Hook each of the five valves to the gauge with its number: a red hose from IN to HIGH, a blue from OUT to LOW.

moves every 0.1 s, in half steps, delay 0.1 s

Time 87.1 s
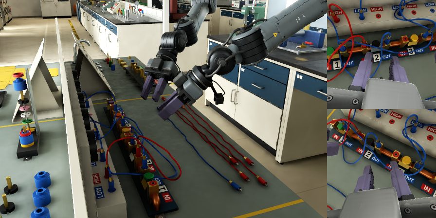C523 R488587468464571439414500551032e543520579 L498587439429570501501500600032e614504455

R502504511507498500500 L508504496496504495500
R501504523513494499500 L514504490492506490500
R503508534520492499500 L521508488491510482500
R501512544527488499500 L527512485487514477500
R502516550531486497500 L534514479483516471500
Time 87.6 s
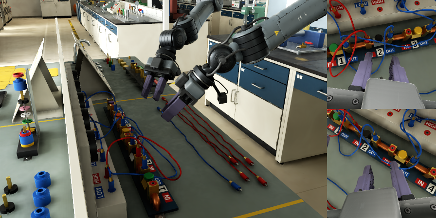C523 R488588473467576445412495547032e547519579 L501588437435576501506504600032e615504452

R502516554534486497500 L536516479483516471500
R503516556534486497500 L536516479483516471500
R504516554533484498500 L536516479484516470500
R504518554533484498500 L535516480483516469500
R504516554536486498500 L535516478482516470500
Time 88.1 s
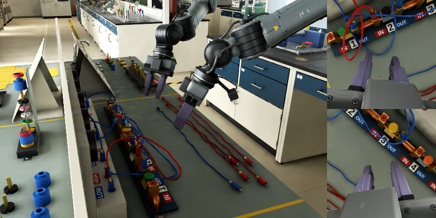C523 R489593489476592469405485529032e538521584 L512593431460592495526517595032e614503442

R503516556536486498500 L536516479483516471500
R503516556534486497500 L536516479484518470500
R504518554534486497500 L535516480483518469500
R503518553534484497500 L535516480483516471500
R504516554534484497500 L535516478483516471500
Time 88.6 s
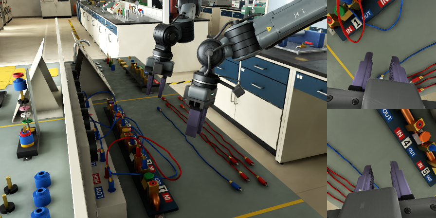C523 R491597502480598494403481512032e525523585 L521597426483597485545521587032e611503434

R504516554534486499500 L535516480484516470500
R503516553534486499500 L532516481483516471500
R502518554534486497500 L535516480482516470500
R504516554534486497500 L536516479483516469500
R504516554534486497500 L535518480484516470500
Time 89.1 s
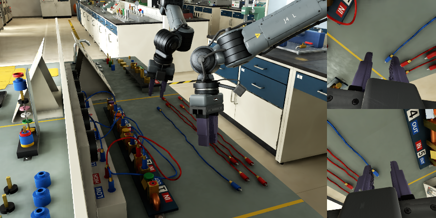C523 R491601517481596523402482492032e506522584 L531601420506595469563520575032e603502421

R503516556534486497500 L535518480483518471500
R506516555534484497500 L536516479483518471500
R505516552534484497500 L536516479484516470500
R504518551533486498500 L536518483484514470500
R505520549533486498500 L534518482483514471500
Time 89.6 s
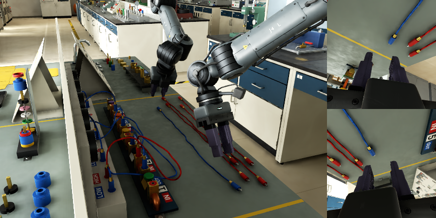C523 R493606534477583551405492471032e498521580 L542606414527583451580509560032e589504411

R504526544528488498500 L530526484485514475500
R503536534521492497500 L523536487489512480500
R504542522513494499500 L515542493493508488500
R502546511506496499500 L507544497
R501538503 L501538498499500497500
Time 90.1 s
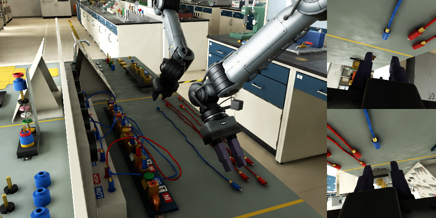C523 R494614543473571565407499462032e503522575 L548614410535571439586501551032e581508412

R500526500500500500500 L500526500
R500514500500500500500 L499514502
L502506501
hold
hold
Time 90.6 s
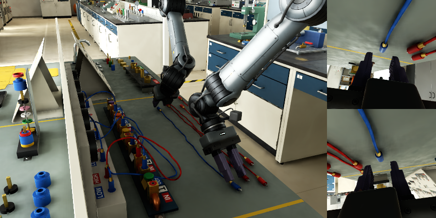C523 R494621543473571565408500462032e508523571 L548621410536570439586500550032e577511415

R499506502500500500489e510500490 L499506502500500500489
R500514500e516500484 L500512500
R501518498 L499516502
R500516500 L499516502
R500514500 L500514500
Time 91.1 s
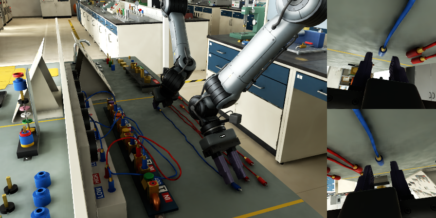C523 R494623543473571566408500462025e510523569 L548623411536570439586500551032e575512417

R502512501 L500512500
R501508498
L500502500
hold
R500500500500500500479 L501502498500500500479
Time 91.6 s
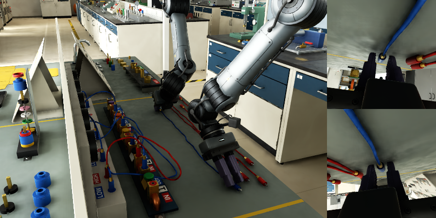C523 R494626543473571565408500462021e512523566 L548625411536570439586500550021e574513418

hold
hold
hold
hold
hold
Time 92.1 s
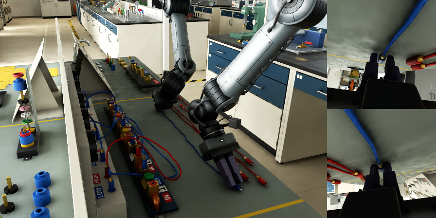C523 R494626543473571565408500462011e512523566 L548626410536570439586500550012e574513418

hold
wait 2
Re488500514
Re481500521
Re480500518 L499500502
Re484498516
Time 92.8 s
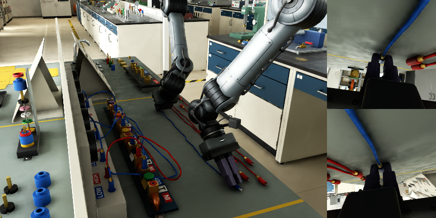C523 R494626543473571565408500462011e510523568 L548626410536570439586500550011e574513418

hold
Re487498508
hold
hold
Re489498498
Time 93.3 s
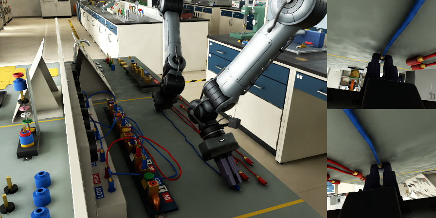C523 R494626543473571565408500462011e506523571 L548626411536570439586500550010e574513418

hold
Re490498490
R502496501 L502494501
R500488500 L500486500
R499476502500502500500 L496476502502498501500
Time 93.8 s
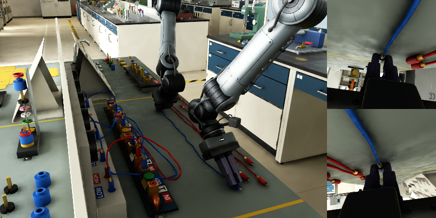C523 R494625543473571565408500462011e504522570 L548625410536570439586500550010e574513418

R496466499497502501500 L491466506502498504500
R486458500490504500500 L479458512504496508500
R478454500484506501500 L464454524507492515500
R467454502477510501500 L446456536511488520500
R460458499472514502500 L433460544515486525500
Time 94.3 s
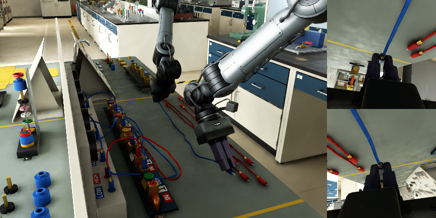C523 R489613543476578558406495467010e502521586 L540613416532578446583506556010e582509414

R455462498469514503500 L424462550517484529500
R456464497467514502500 L423462552516484530500
R456464497467514502500 L424464550514484529500
R455464498467516502500 L424464550517484529500
R455464498467514502500 L423464549517484529500
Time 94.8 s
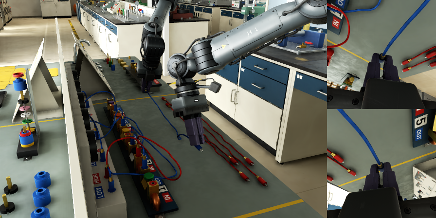C523 R478604542481591537403487482010e503517601 L521604428517590461571516568010e585510418

R456464497468514505500 L426464548517484529500
R456464497468514505500 L424464550517484529500
R456462497467514502500e543492529 L424464550517484529500
R456464497467514502500e549496517 L424464550516484530500
R456464497467516502500 L424464550516482530500
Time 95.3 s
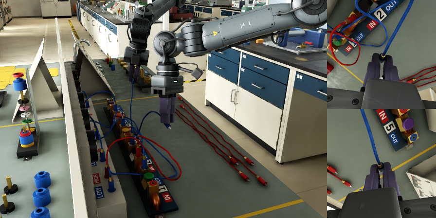C523 R466593542482598510402481501010e512514613 L501594442497597477555521581010e586514428

R461470497467516502500 L423470549517484529500
R461476500468514505500e535498505 L422478551517484529500
R464484500468514505500e518494512 L419484554516484530500
R470492499467514502500e518492510 L418492556516484530500
R473500496467516502500 L419498554517484529500e468514539
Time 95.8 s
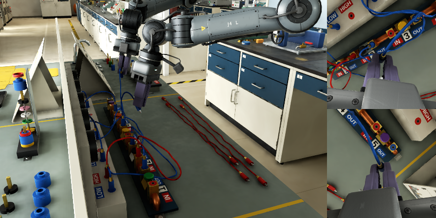C523 R456587541479596482404482520010e524514614 L479587456472595490535520592010e581519437

R474502499467516502500 L419500554517484529500e469516545
R474500499466514503500 L418502556517484529500e466514542
R474500499466514503500 L417500554516484530500e462512542
R474502499467514502500 L418500556516484530500
R477502499467514502500 L418502556516484530500
